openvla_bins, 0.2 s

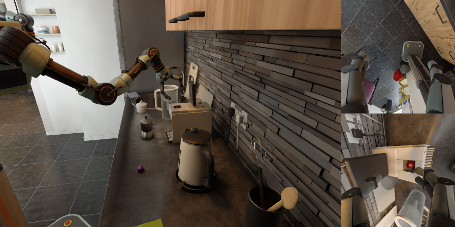R 26 -116 1064, 54 75 38, -83 55 9, 73, tips 0 -46 145, 12 44 147, -12 45 147. L -798 -298 1161, 2 92 39, 80 22 -56, 126, tips 0 75 145, 12 -74 147, -12 -74 147. Camera 605, -2 -92 -40

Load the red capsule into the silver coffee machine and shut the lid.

129 108 120 135 137 101 155 128 128 128 128 128 128 128 127 128 128 128 128 128 128 128 255 128 128 128 128 128 128 128 128 128
